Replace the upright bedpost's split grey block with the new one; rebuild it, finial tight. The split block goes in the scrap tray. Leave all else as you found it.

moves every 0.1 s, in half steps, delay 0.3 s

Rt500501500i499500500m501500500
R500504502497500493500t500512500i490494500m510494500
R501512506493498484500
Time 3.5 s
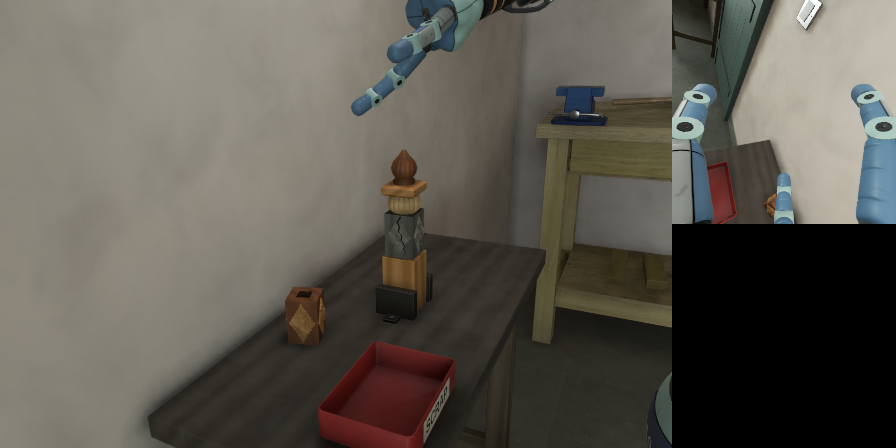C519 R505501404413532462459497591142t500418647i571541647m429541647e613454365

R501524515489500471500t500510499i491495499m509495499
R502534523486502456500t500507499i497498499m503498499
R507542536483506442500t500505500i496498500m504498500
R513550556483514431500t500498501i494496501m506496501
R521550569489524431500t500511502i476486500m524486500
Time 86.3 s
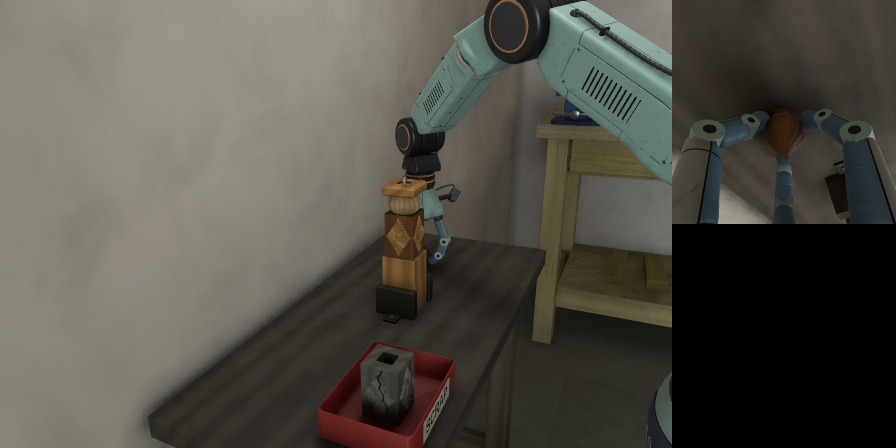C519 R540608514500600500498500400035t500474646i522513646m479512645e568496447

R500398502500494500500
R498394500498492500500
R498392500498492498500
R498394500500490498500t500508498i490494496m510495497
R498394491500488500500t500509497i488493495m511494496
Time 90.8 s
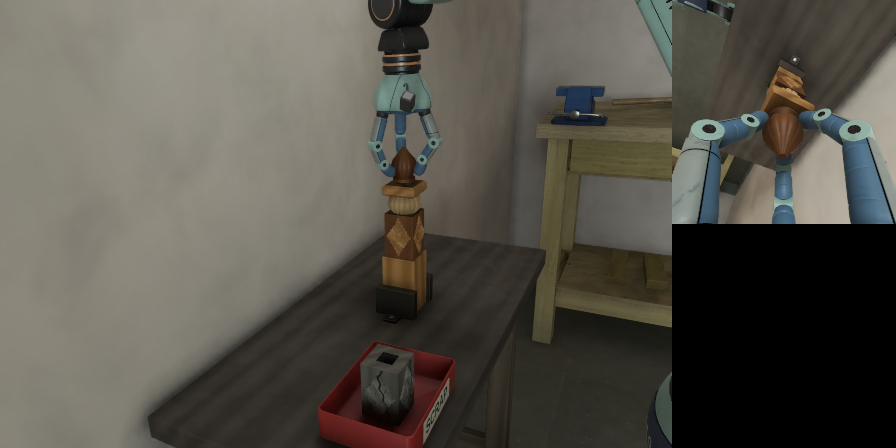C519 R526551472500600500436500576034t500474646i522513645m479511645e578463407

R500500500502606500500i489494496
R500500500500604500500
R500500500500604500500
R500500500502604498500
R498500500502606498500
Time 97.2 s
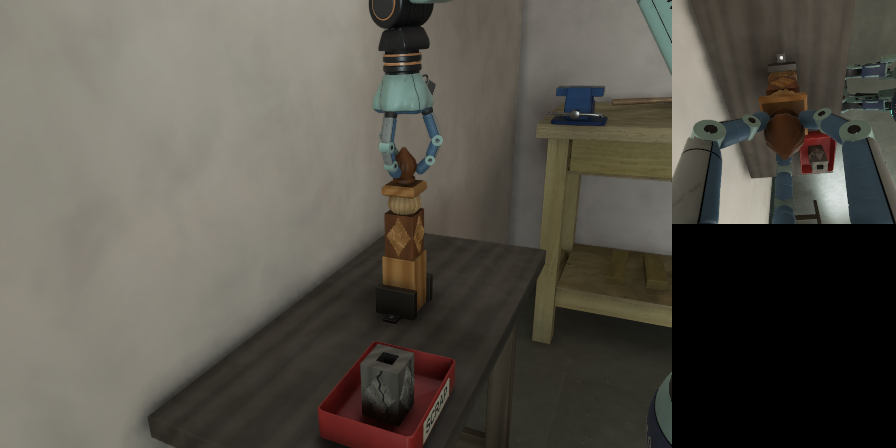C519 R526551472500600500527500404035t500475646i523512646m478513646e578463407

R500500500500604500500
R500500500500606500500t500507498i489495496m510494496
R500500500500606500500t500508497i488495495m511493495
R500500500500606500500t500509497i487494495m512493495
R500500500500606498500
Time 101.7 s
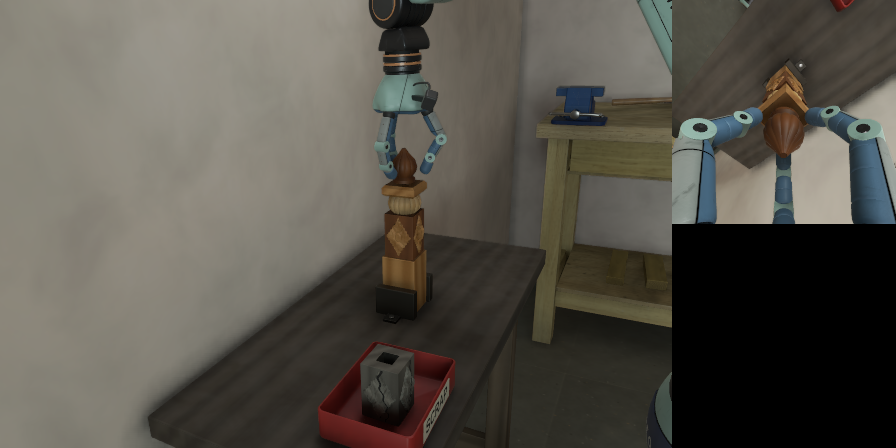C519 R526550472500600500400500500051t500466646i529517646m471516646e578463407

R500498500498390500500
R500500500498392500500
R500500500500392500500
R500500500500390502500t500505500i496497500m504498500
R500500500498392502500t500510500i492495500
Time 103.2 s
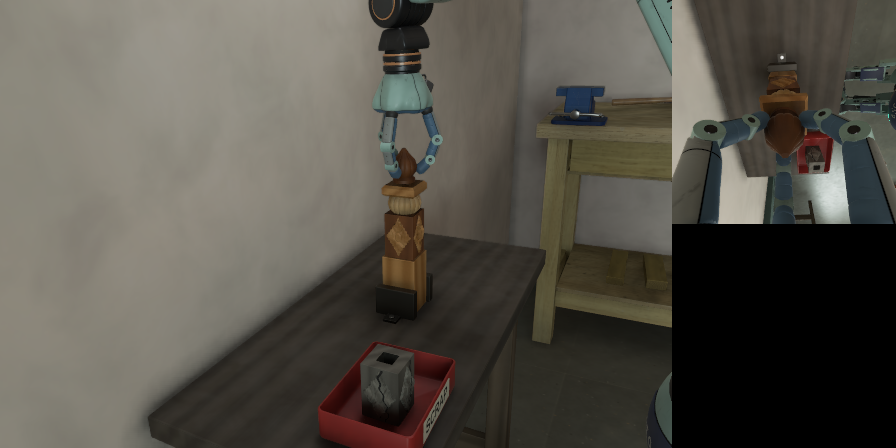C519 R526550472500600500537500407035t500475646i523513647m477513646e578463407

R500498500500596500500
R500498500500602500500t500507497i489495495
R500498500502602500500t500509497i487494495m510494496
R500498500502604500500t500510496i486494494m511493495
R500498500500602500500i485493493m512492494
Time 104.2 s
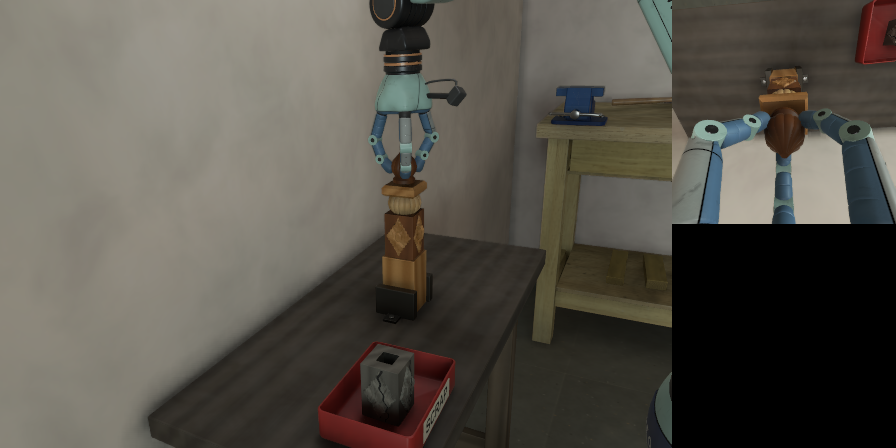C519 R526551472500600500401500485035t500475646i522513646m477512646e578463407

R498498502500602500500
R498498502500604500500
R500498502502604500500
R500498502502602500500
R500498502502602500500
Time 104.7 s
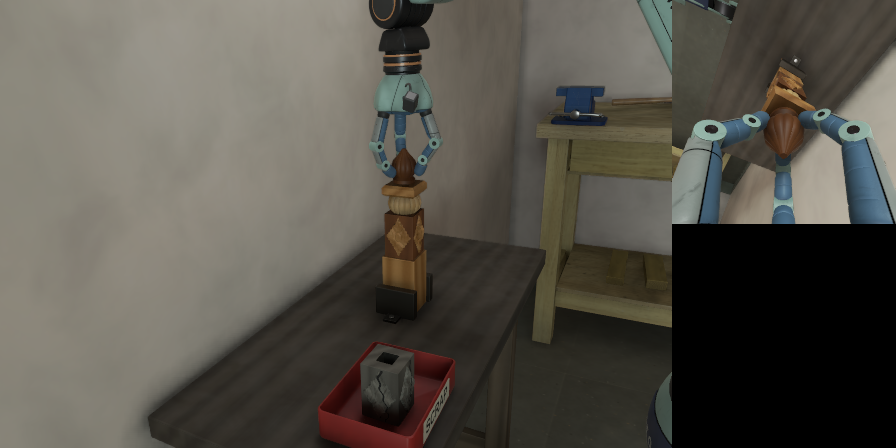C519 R526551472500600500433500574035t500475646i522513646m477512646e578463407

R500498502500602500500
R500498502500602500500
R500498502502604500500
R500498500502604498500
R500498500500604498500
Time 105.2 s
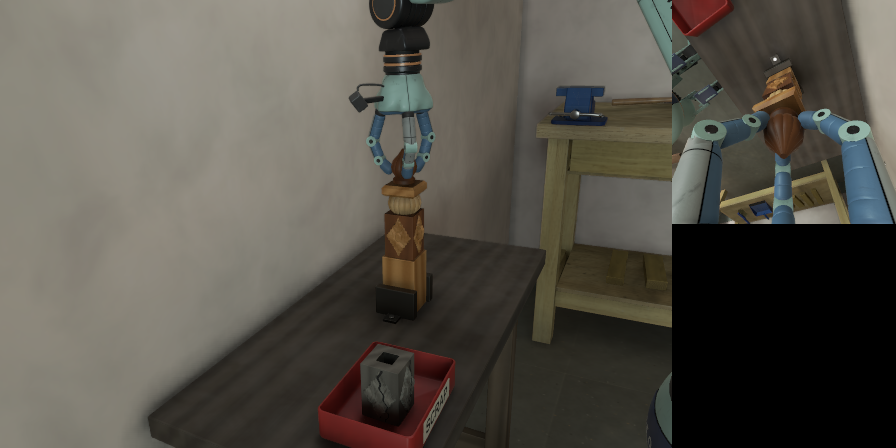C519 R526551472500600499513501599035t500475646i522513646m477512646e578463407

R500498502500602500500
R500498500502602500500
R500498500502602500500
R500498500502604500500t500511496m514495494
R502498500500602498500
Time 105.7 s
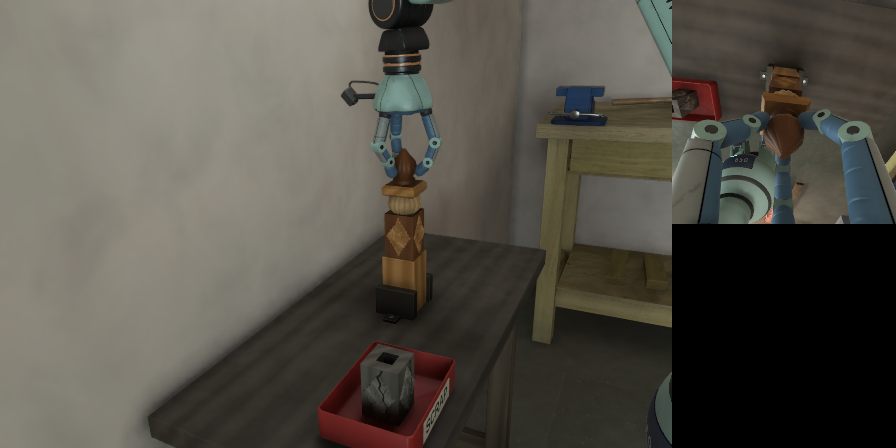C519 R526551472500600500590500544035t500475646i522513646m477512646e578463407

R500498500500602498500
R500498500502600500500
R502498500502576500500
R502498500500546500500
R500498500500522500500t500508497i487494495m511494496
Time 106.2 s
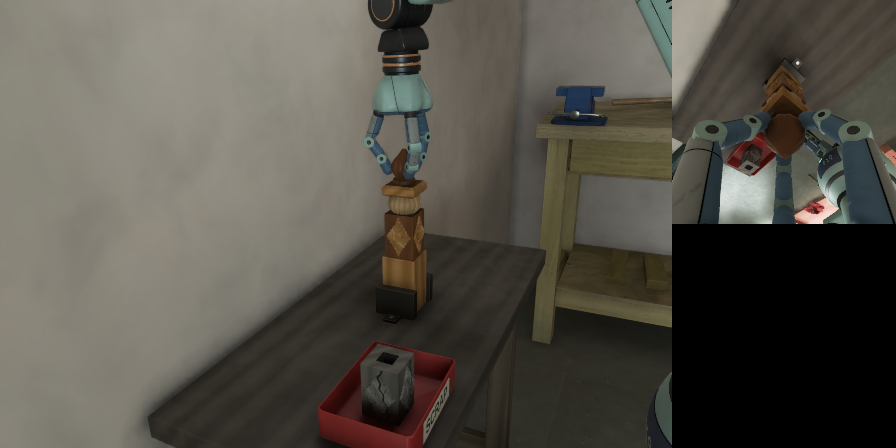C519 R526551472500600500587500451035t500476646i522513646m477513646e578463407

R500498500500508500500t500507497i488495495m510495496
Rt500506498i490496496m508495497
hold
hold
hold
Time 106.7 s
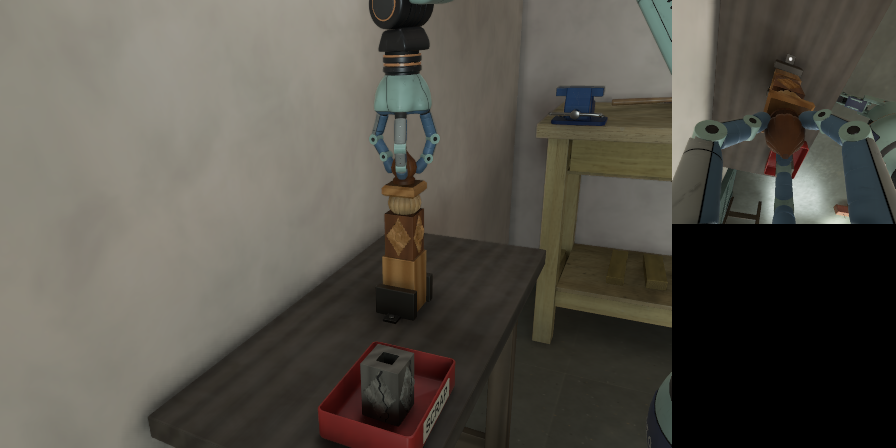C519 R526551472500600500574500433036t500475646i522514646m477513646e578463407

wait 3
R500496500500496500500t500503499i495498498m505498498
R500496500500490500500t500499500i499500500m501500500
R500498500500476500500t500498500i502501500m498501500
R500498498500458500500t500496500i504501500m497502500
R500498498500430500500t500493500i506502500m495504500
R500500500498406500500
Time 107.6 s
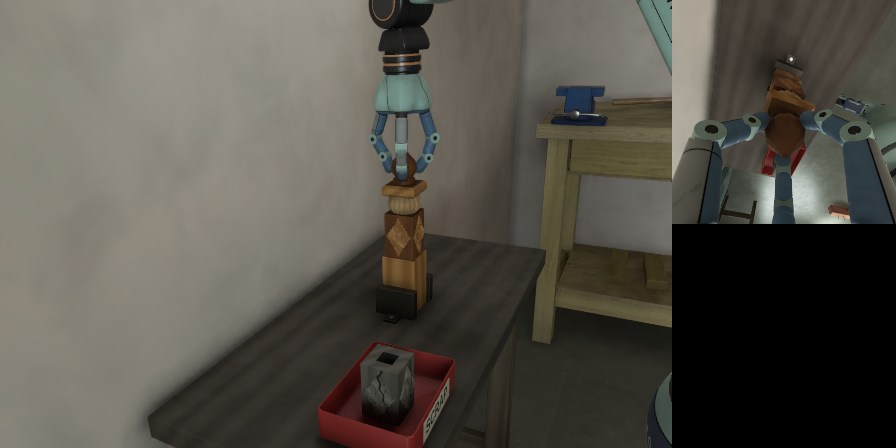C519 R526550472500600500583500444040t500473646i524515647m475513647e578463407

R500500500498396500500m498502500
R502500500498394500500
R502500500500396500500
R500500500500396500500
R500500500498396500500
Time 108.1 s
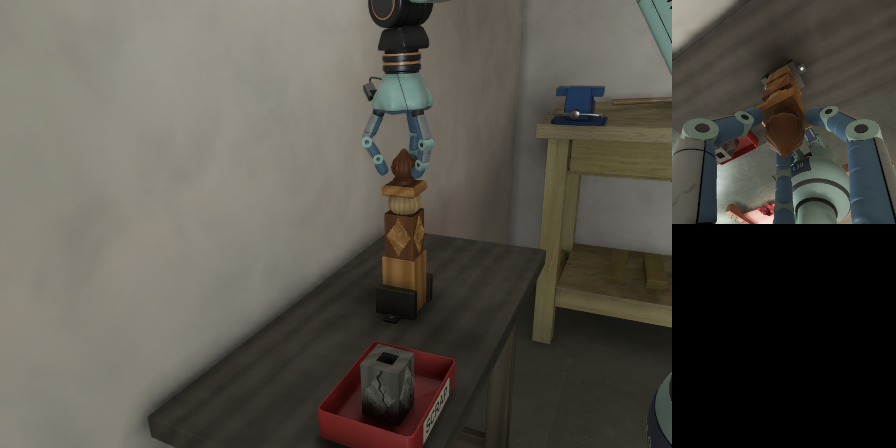C519 R526550472500600500598500520051t500467646i529517647m471517647e578463407

R500500500498396500500
R500502500498394502500
R500500500498394502500
R500500500500394500500
R500500500500396500500
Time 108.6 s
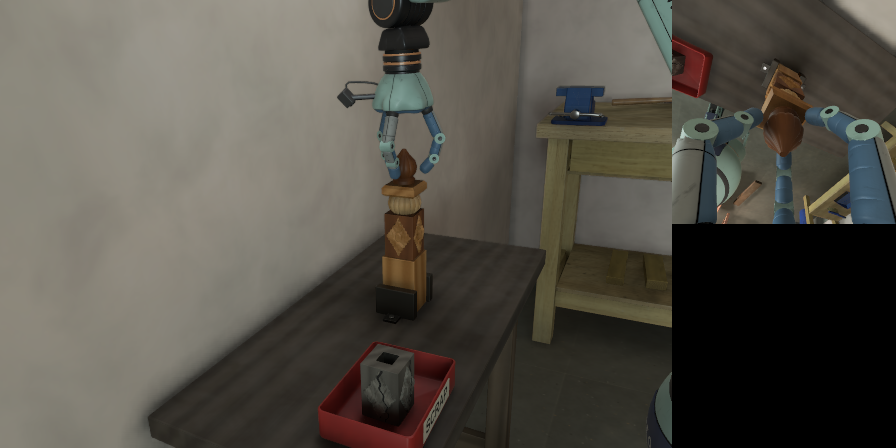C519 R526550472500600500536500593051t500467646i529517647m471517647e578463407

R500500500498394500500
R500500502498394500500
R500500500500396500500
R500500500500396500500
R500500500498394500500
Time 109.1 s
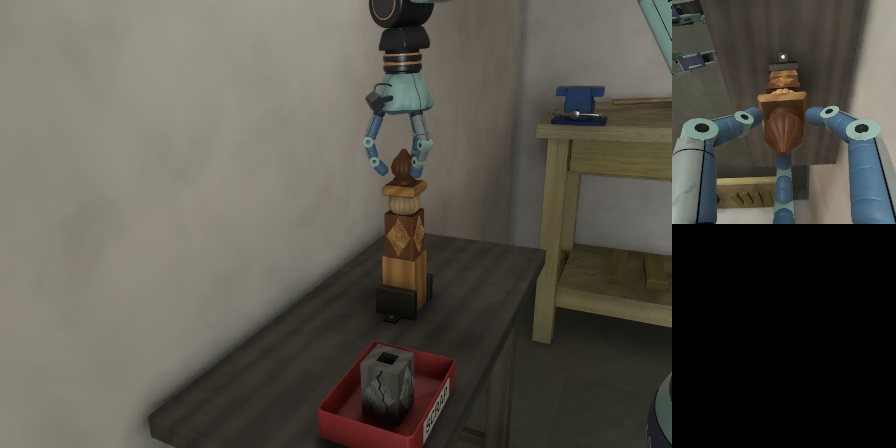C519 R526550472500600500440500580051t500467646i529517647m471517647e578463407

R500500500498394500500
R500500500500394500500
R500500500500394500500
R500500500498396500500
R500500500498396500500
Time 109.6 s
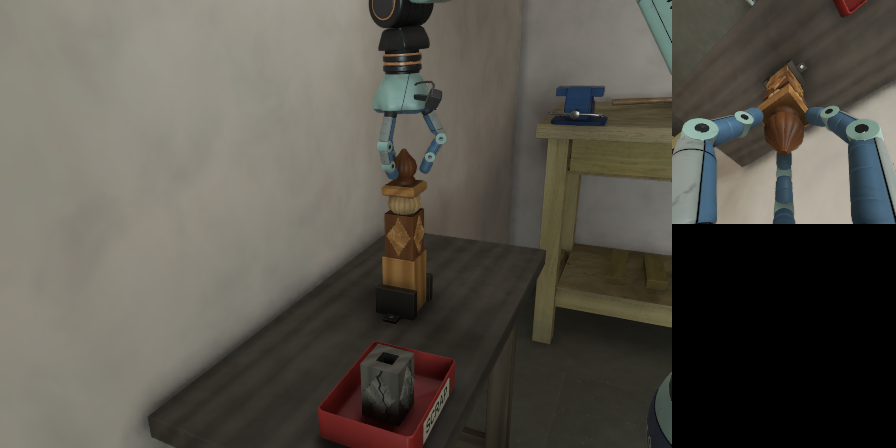C519 R526550472500600500402500482051t500467646i529517647m471517647e578463407

R500500500500396500500
R500500500500396500500
R500500500498394500500
R500500500498396500500t500505500i495497500m505497500
R500500500498394502500
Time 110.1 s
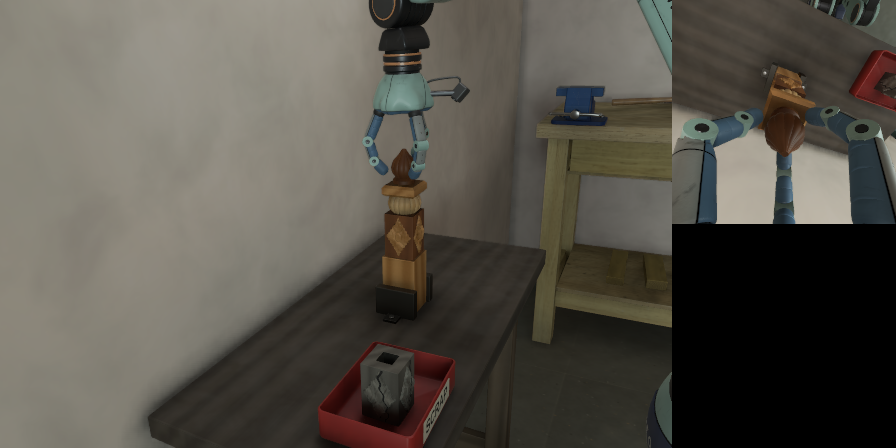C519 R526550472500600500453500412051t500467646i529517647m471517647e578463407

R500500500500400502500i495497500
R500500500500428500500t500505500i495497500m505497500
R500500500500456500500
R500500500t500501500i497498499m503499499
R500500500500500500500t500504498i492495496m508497496
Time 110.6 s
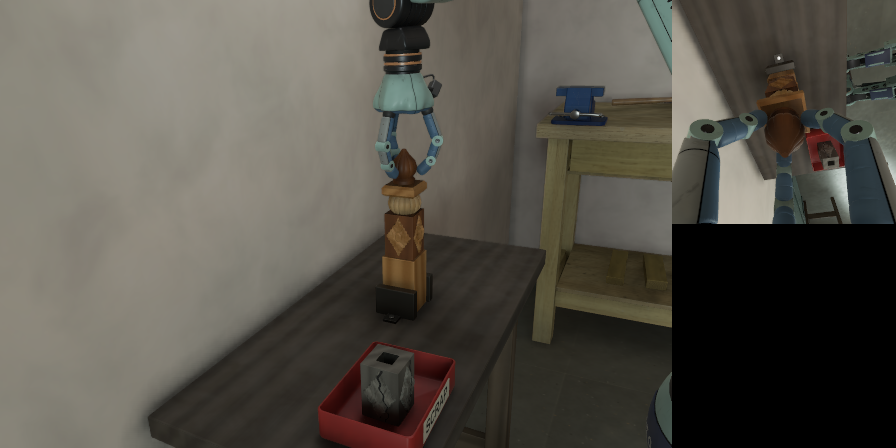C519 R526550472500600500539500408040t500472646i524514647m476514647e578463407

R500500500500510500500t500508497i487492494m513494494
R500500500500516500500t500510496i486491493m515493494
R500498500500536500500m514493494
R500498500500558500500i486493494
R500498500502580500500m512493495
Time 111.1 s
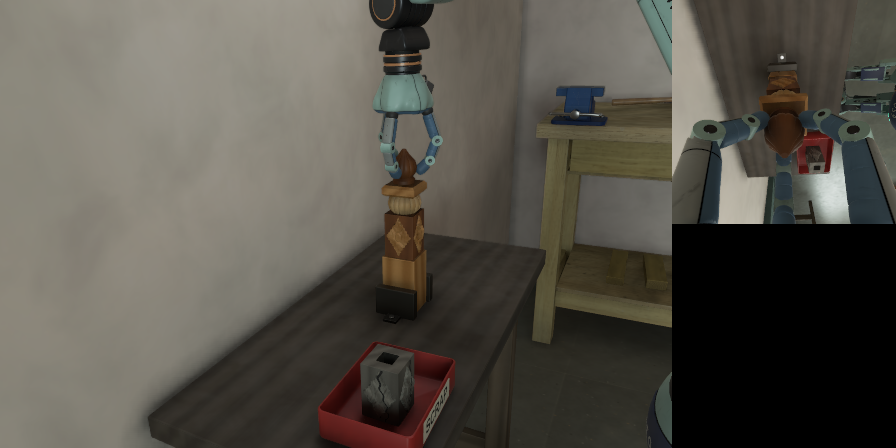C519 R526551472500600500538500407035t500475646i523512646m478513646e578463407

R500498500502594498500
R500498500500602498500
R500498500500602500500
R500498500502604500500
R500498500502602500500
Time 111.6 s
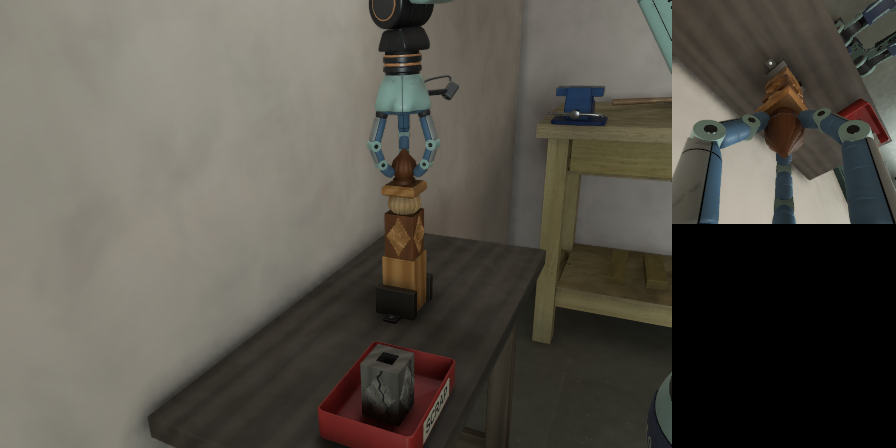C519 R526551472500600500457500410035t500475646i523512646m478513646e578463407

R500498500500602500500
R500498500500604500500i485494494
R500498500500602500500
R500498500502602500500
R500498500502602498500
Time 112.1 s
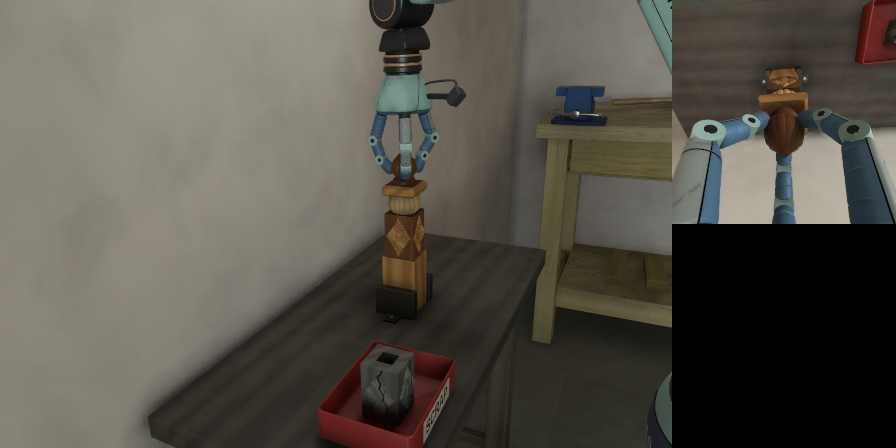C519 R526551472500600500403500476035t500475646i523512646m478513646e578463407

R498498500500602500500
R498498500500604500500
R500498500500604500500
R500498500502602500500
R500498500502602500500
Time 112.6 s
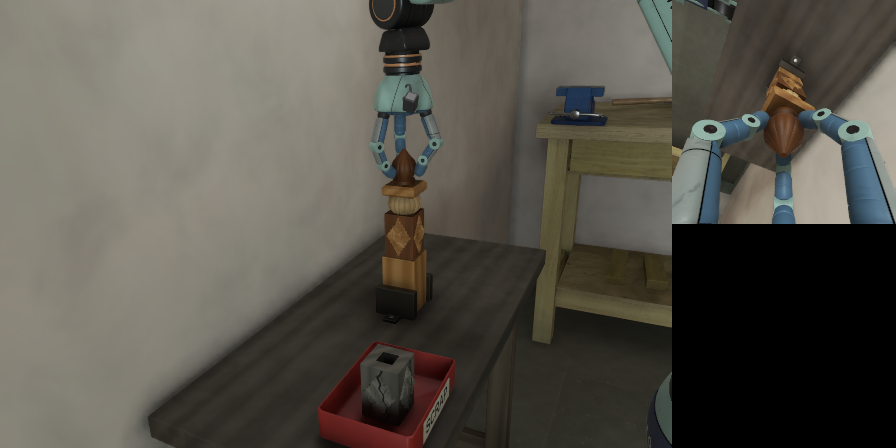C519 R526551472500600500426500567035t500474646i522512646m477512646e578463407

R500498500500604500500
R500498502500604500500i486495494
R500498500500602498500
R500498500502602498500
R500498500502602500500
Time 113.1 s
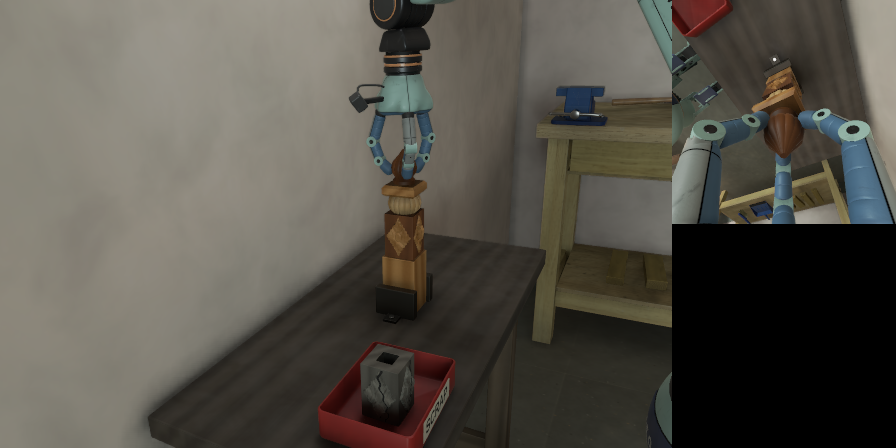C519 R526551472500600500524500597035t500474646i522513646m477512646e578463407

R500498500502602500500
R500498500500602500500
R500498500500602500500
R500498500502602500500
R500498500502604500500
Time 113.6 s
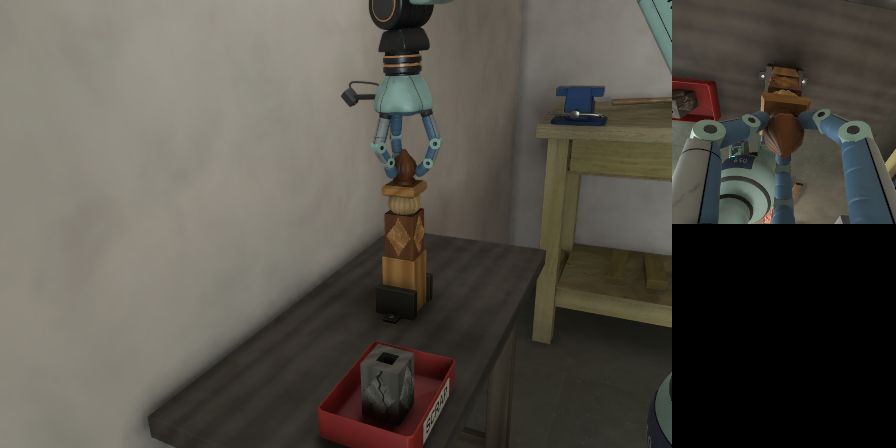C519 R526551472500600500594500535035t500475646i522513646m477512646e578463407

R500498500500604500500
R500498500500598500500
R500498500500574498500
R500498500500548498500
R500498500500524500500
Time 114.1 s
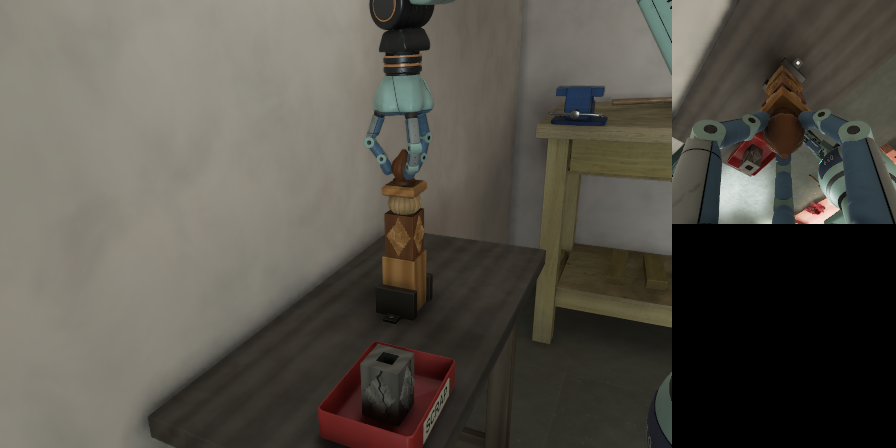C519 R526551472500600500587500451035t500475646i522513646m477512646e578463407

hold
hold
R500498500502496500500t500506498i489496496m510495496
R500498500500490500500t500502499i496498499m504498499
R500498500500476500500t500499500i501500500m499501500
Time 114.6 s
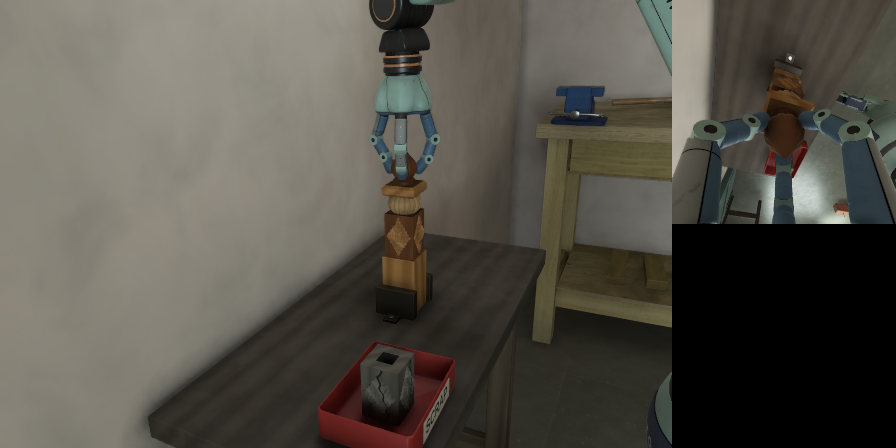C519 R526551472500600500574500433035t500475646i522513646m477512646e578463407

R500498500500458500500t500497500i503501500m498502500
R500498500500432500500t500495500i505502500m496503500
R500500500500410500500t500493500i506503499m495504499
R500500500500402500500t500495501i504502500m496503500
R500500500498402500500m498502500
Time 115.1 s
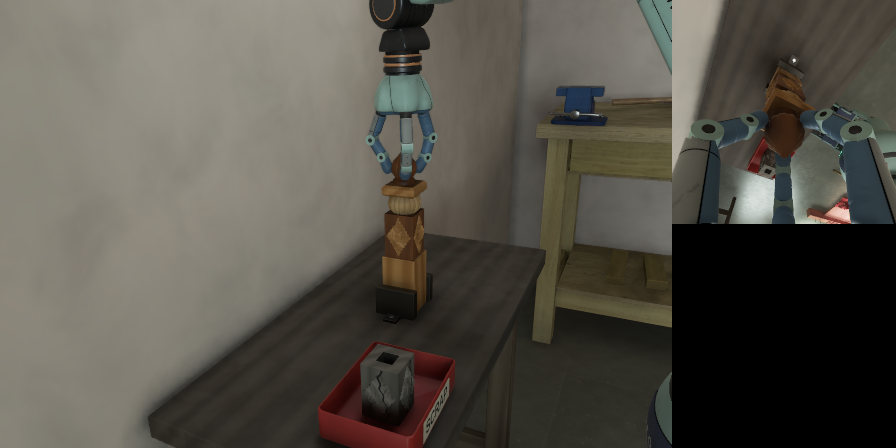C519 R526551472500600500592500461042t500471646i525515647m474514647e578463407

R500500500498402500500
R500500500500400500500
R500500500500402500500
R500500500498402500500
R500500500498402500500
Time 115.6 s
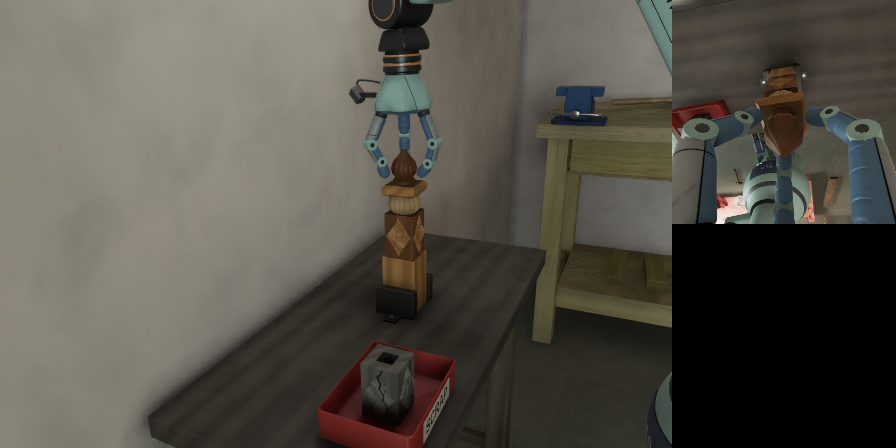C519 R526551472500600500586500552051t500466647i529517647m471517646e578463407

R500500500498402500500
R500500500498402502500
R500500500500402502500
R500500500500402500500
R500500500500402500500
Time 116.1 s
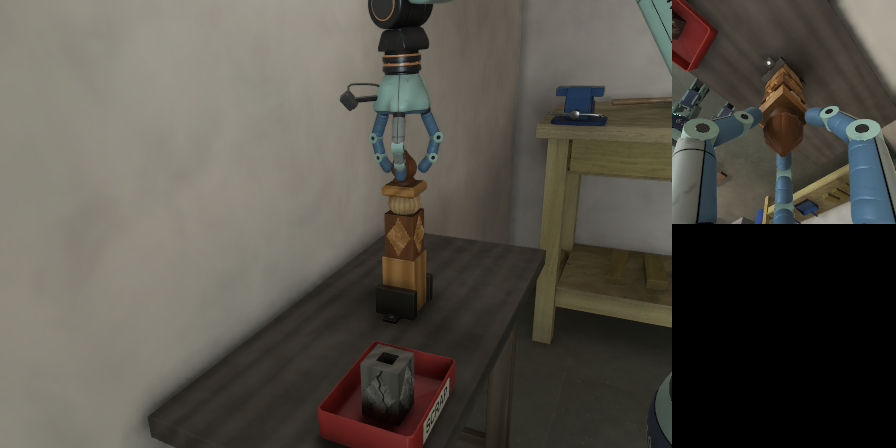C519 R526551472500600500499500600051t500466647i529517647m471517646e578463407

R500500500498400500500
R500500500498402500500
R500500500500400500500
R500500500500402500500t500506500i496497500m505497500
R500500500498402500500m509495500
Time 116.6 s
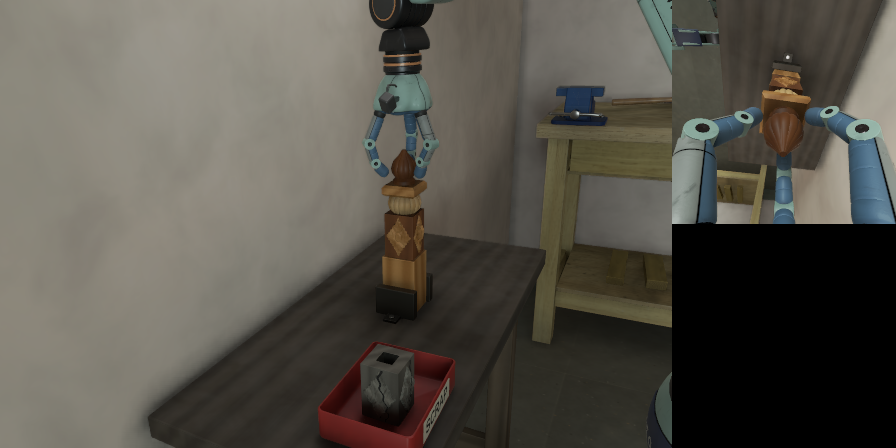C519 R526551472500600500419500558051t500466647i529517647m471517646e578463407

R500500500498406500500t500506500i496497500m504498500
R500500500500430500500t500506500i496498500m504498500
R500500500500458500500i496498500m503498500
Rt500505498i494497498m507496498
R500500500500500500500t500512494i485491493m517491492
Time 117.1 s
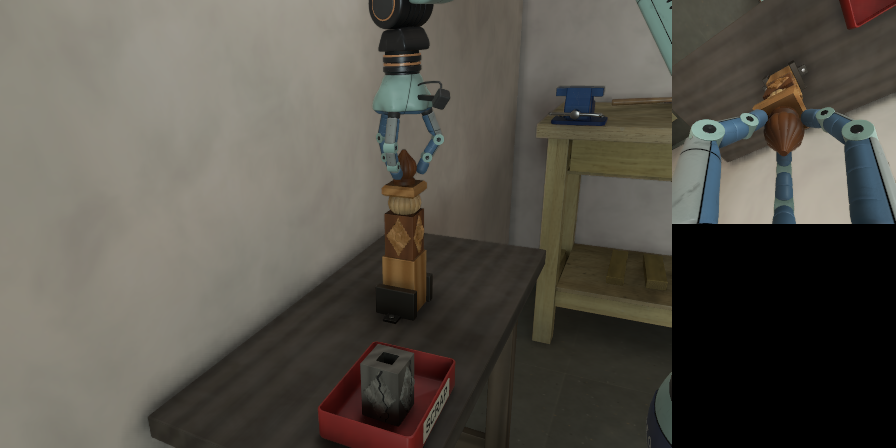C519 R526551472500600500401500483039t500473647i524514647m476514647e578463407

R500500500500508500500t500518491i478487488m523487487
R500500500500516500500t500516493i481488490m521489489
R500498500500536500500t500517492i478488488m522487488
R498498500502558500500t500519491i476487487m524486486
R498498500502580500500i475487486
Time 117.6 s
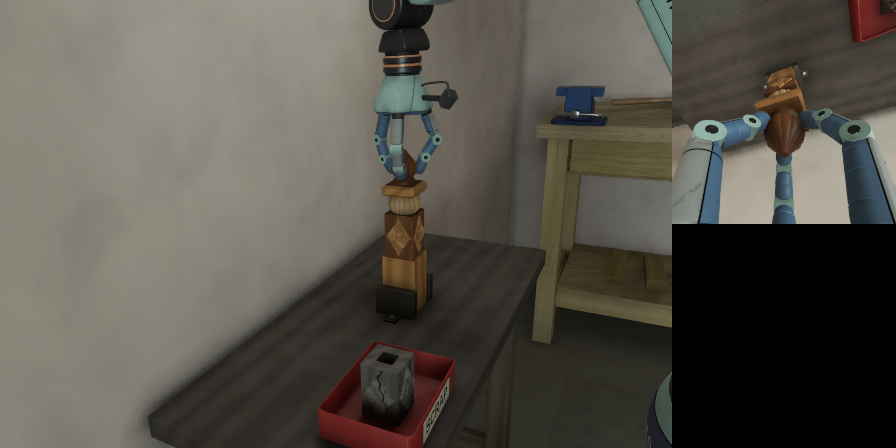C519 R526551472500600500401500489034t500475646i523512646m479513646e578463407

R500496500500594500500t500520491m524486486
R500498500500600500500
R498498500502602500500
R498496500502604500500
R498496500502602500500
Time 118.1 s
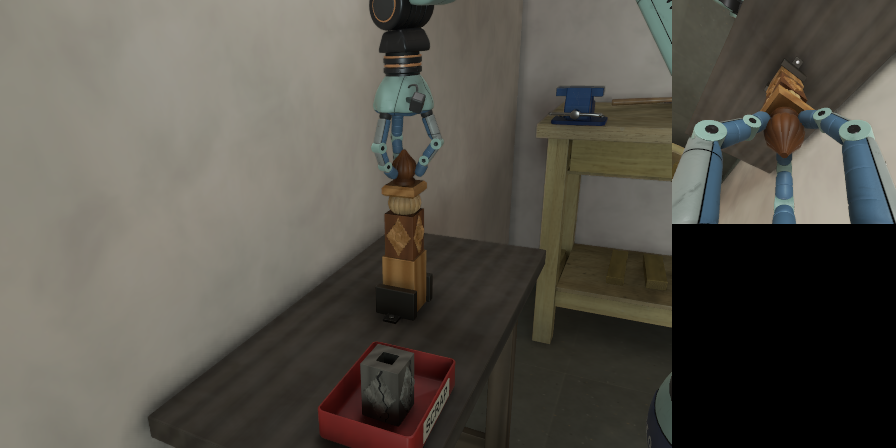C519 R526551472500600500424500565034t500475646i523512646m479512646e578463407

R498498500502602500500
R498498500500602500500
R498496502500602500500
R498496502502600500500
R498498502502588500500
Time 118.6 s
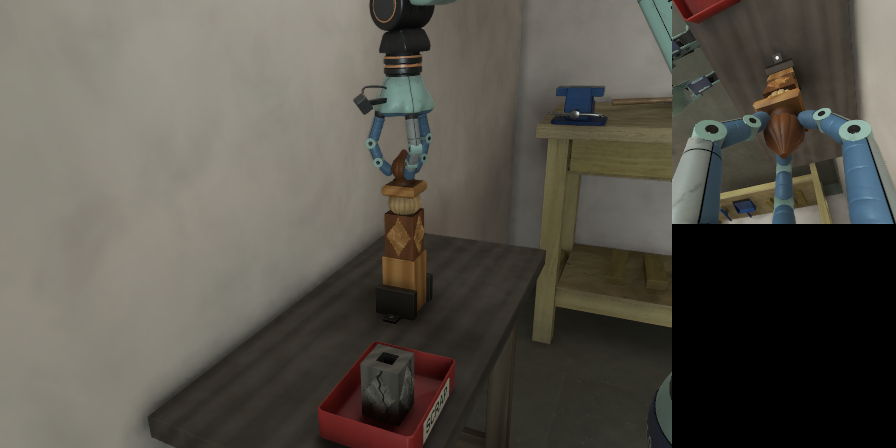C519 R526551472500600500502500600034t500475646i522512646m479512646e578463407

R498498502502572500500i475488486m525485485
R498496502500560498500
R498496502500550498500i474489487
R498498502502540500500i473490486m523483485
R500496502502530500500
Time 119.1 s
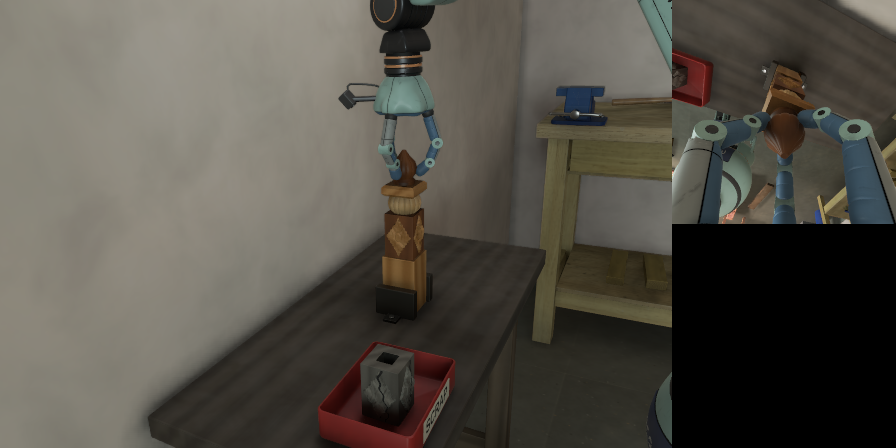C519 R526551472500600499570500571034t500476646i523511646m480514646e578463407

R499496504500516500500i472492486m522481485
R499496504500506500500
hold
Ri472493487m521480486
Rt500515494i478494491m517486491
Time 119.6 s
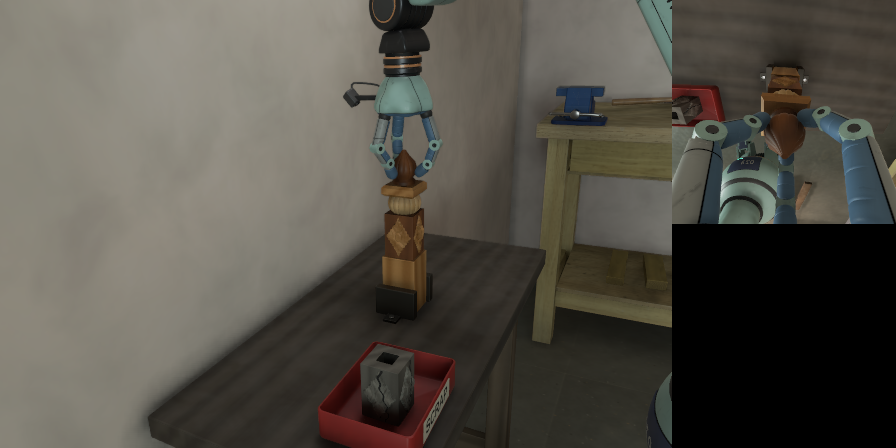C519 R526551472500600500584500554034t500476646i524510646m480515646e578463407

R500496502500498500500t500505498i492498497m506495497
R500496502500496500500t500499500i501500500m499501500
R500490502t500497500i502501500m498502500
R500482502t500495500i504502500m496502500
R500476502t500483500i514510500m485507500
R500468500t500481499i514511500m481508499
R500450498502498500500t500487500i509508500m487505500
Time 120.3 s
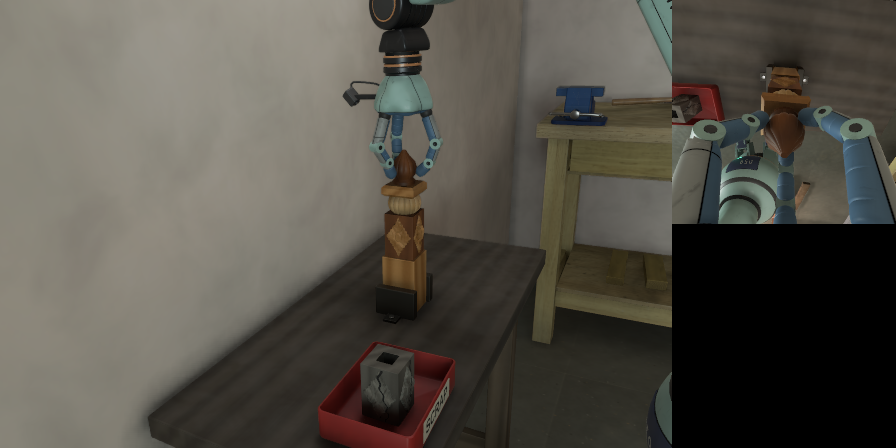C519 R526549472500600500583500556042t500471647i526512646m476517647e578463407

R503428496504496501500t500496500m495501500
R510416490507490505500
R515412485512484513500t500501500
R520420480515480515500
R520434480518480514500
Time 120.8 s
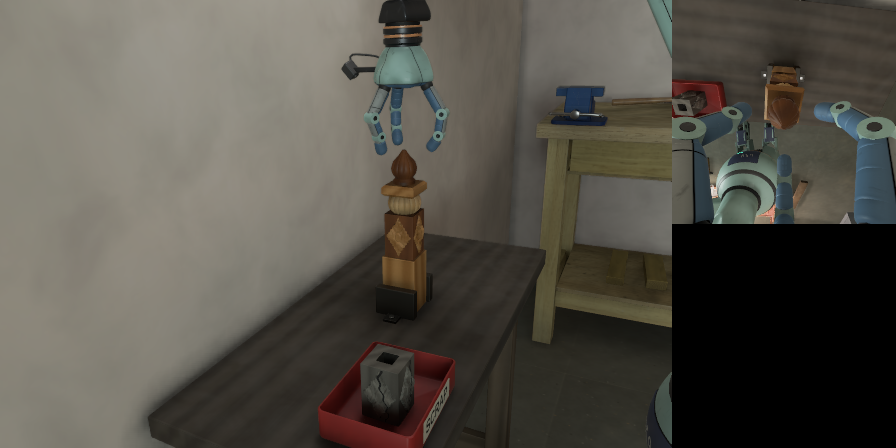C519 R526536471499600502582500558074t500454646i538522646m461523646e582460402

R516450483516484511500
R511466488511490506500
R505484495504494503500
hold
R500500502500500500500
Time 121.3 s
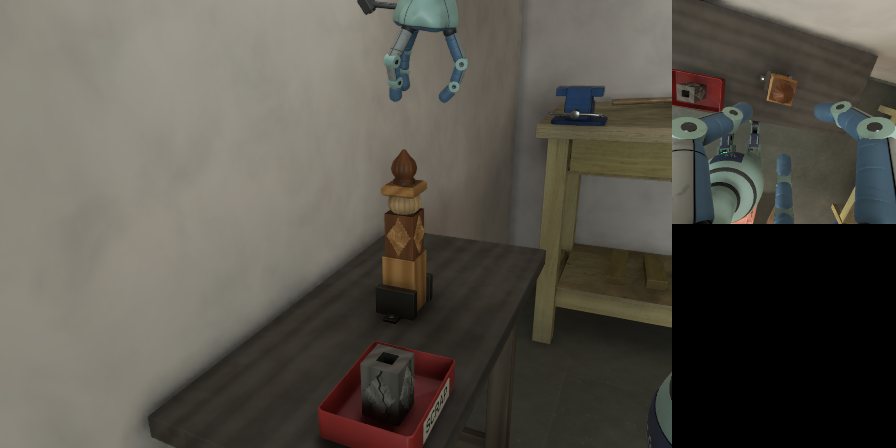C519 R531516466485598516571499571073t500455646i538522646m461522647e593455387

hold
hold
hold
hold
hold
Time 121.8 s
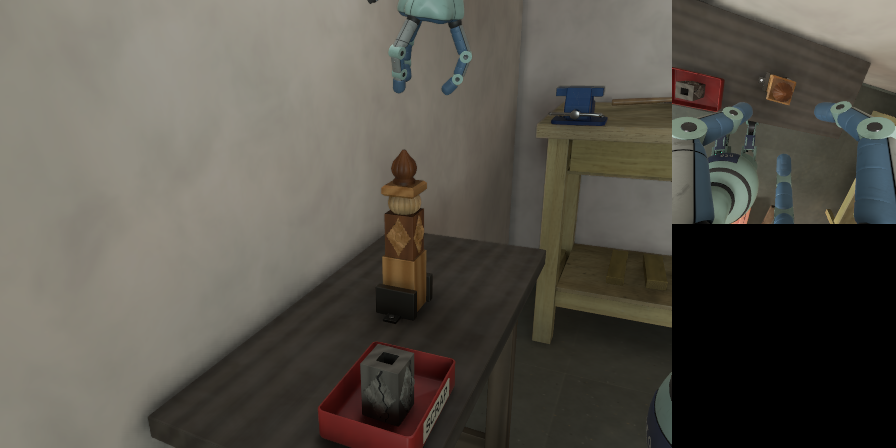C519 R531516466484597516570499571073t500455646i538522646m461522647e593455387

hold
hold
hold
hold
hold
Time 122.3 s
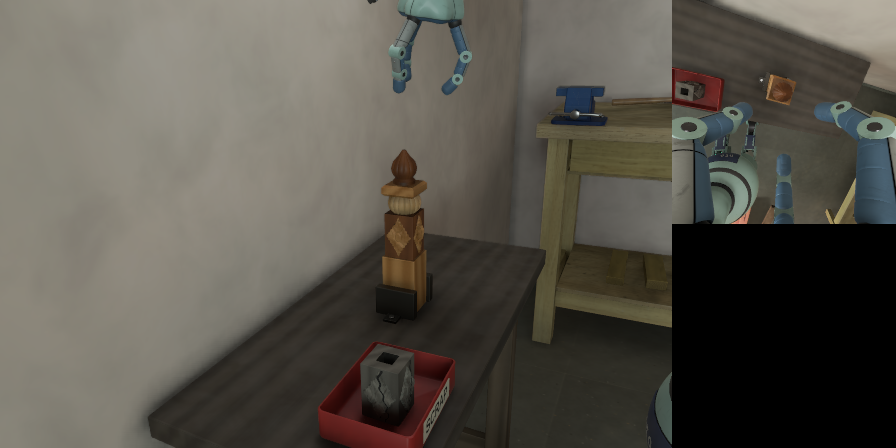C519 R531516467485597516570499571073t500455646i538522646m461522647e593455387

done
